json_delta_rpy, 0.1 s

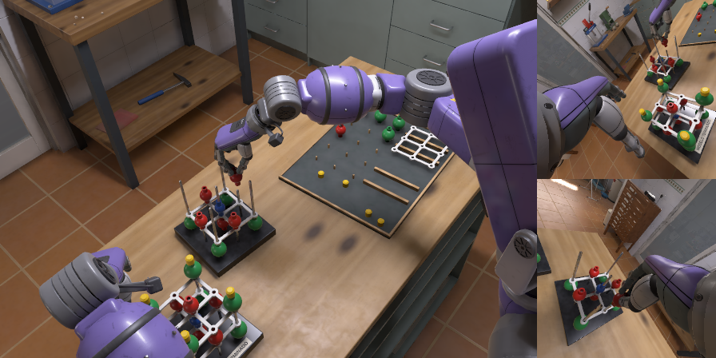R 633 -263 193, 4 1 -100, 97 22 4, 4, tips 15 37 124, 24 55 125, 6 56 125, -10 43 56. L 645 131 277, 0 0 -100, -62 79 0, 96, tips 15 12 123, 21 -106 124, 4 -106 125, -13 -107 122. Base. Camera 246 419 978, 28 -63 -73, -93 -35 -6

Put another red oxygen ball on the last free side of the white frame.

{"right": {"position": {"x": 0.1, "y": 0.6, "z": -0.7}, "grip": 0.00}}
